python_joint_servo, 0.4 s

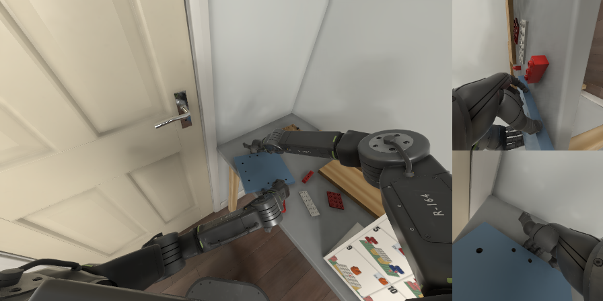R joints 87 18 -123 67 -108 24 -126, 644 -59 775, -4 12 -99, 95 31 0, 0, tips 62 72 57, 18 51 107, 3 52 107, -11 52 103, -16 29 51. L joints 22 -1 -62 94 -19 -60 -13, 476 -131 774, 67 24 -70, -37 93 -4, 37, tips 11 -3 103, 14 -76 105, 5 -29 64, -7 -28 56, -17 -29 51. Torso joints 674. Base. Camera 133 9 1344, 68 8 -73, 12 -99 0
right.servo_j([1.517, 0.315, -2.150, 1.170, -1.879, 0.423, -2.196])
right.gripper.move(0.000)
right.move_thumb(0.062, 0.072, 0.057)
right.move_index(0.018, 0.051, 0.107)
right.move_middle(0.003, 0.052, 0.107)
right.move_ring(-0.011, 0.052, 0.103)
right.move_little(-0.016, 0.029, 0.051)
left.servo_j([0.385, -0.021, -1.075, 1.641, -0.323, -1.054, -0.226])
left.gripper.move(0.037)
left.move_thumb(0.011, -0.003, 0.103)
left.move_index(0.014, -0.076, 0.105)
left.move_middle(0.005, -0.029, 0.064)
left.move_ring(-0.007, -0.028, 0.056)
left.move_little(-0.017, -0.029, 0.051)
torso.move(0.674)
base.move(0.000, 0.000, 0.000)

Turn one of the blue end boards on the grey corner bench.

right.servo_j([1.509, 0.304, -2.149, 1.146, -1.848, 0.427, -2.224])
right.move_thumb(0.062, 0.072, 0.058)
right.move_index(0.018, 0.042, 0.103)
right.move_middle(0.004, 0.043, 0.104)
right.move_ring(-0.010, 0.043, 0.100)
right.move_little(-0.016, 0.029, 0.050)
left.servo_j([0.384, -0.019, -1.073, 1.636, -0.329, -1.048, -0.223])
left.gripper.move(0.033)
left.move_thumb(0.005, -0.005, 0.103)
left.move_index(0.013, -0.073, 0.105)
left.move_ring(-0.007, -0.027, 0.056)
left.move_little(-0.016, -0.029, 0.051)
